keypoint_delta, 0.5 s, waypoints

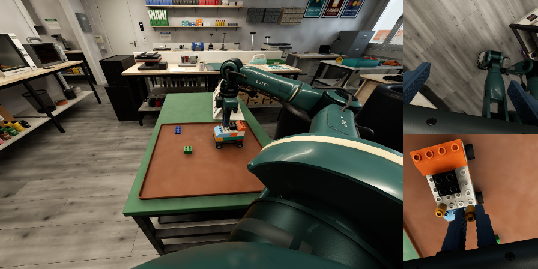R 99 308 486, 0 100 0, 8 0 -100, 14. L -407 276 -142, 0 100 1, 71 0 70, 110. Base. Head -44 37. Camera 1299, 0 60 80, 100 0 0

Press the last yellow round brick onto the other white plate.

R501511500502500485500500513 L500500500 B500500500 E500500
